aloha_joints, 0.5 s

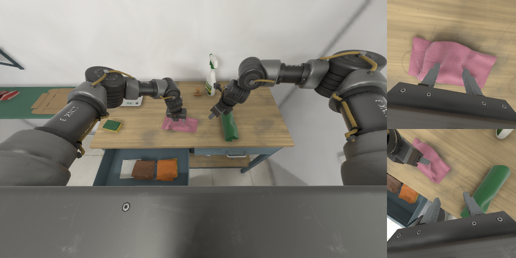R joints 86 27 -100 107 -62 -17 120, 535 -111 1037, 24 24 -94, 71 -70 0, 55. L joints 79 6 -116 68 -56 -9 146, 592 93 895, 16 -2 -99, -12 -99 0, 54. Torso joints 892. Base. Head 0 59. Camera 118 0 1573, 52 0 -86, 0 -100 0
[1.375, 0.111, -2.018, 1.185, -0.971, -0.148, 2.555, 0.49, 1.508, 0.474, -1.745, 1.859, -1.089, -0.295, 2.096, 0.50, 0.892, 0.000, 0.000, 0.000, -0.001, 1.028]

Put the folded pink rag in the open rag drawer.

[1.334, 0.097, -2.028, 1.130, -0.939, -0.153, 2.521, 0.49, 1.508, 0.475, -1.745, 1.858, -1.088, -0.294, 2.094, 0.50, 0.892, 0.000, 0.000, 0.000, -0.001, 1.028]
